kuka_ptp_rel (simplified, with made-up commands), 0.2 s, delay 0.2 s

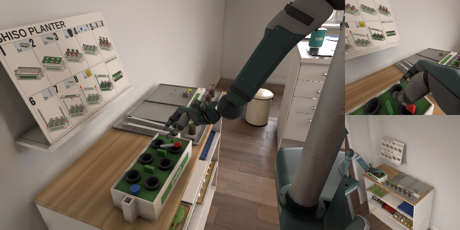R joints -76 23 132 -32 62, 161 540 1000, -38 64 -67, 86 51 0, 17, tips 15 24 124, 15 69 125, 6 44 74. Torso joints 649. Base. Camera -442 323 1438, 82 27 -51, 29 -96 -4

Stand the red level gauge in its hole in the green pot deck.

PTP_REL {A1 0.07, A2 0.01, A3 -0.01, A4 0.00, A5 -0.01}
GRIP(17.0)
SET_base({forward -43.5, left 1.5, turn_left -4.43})
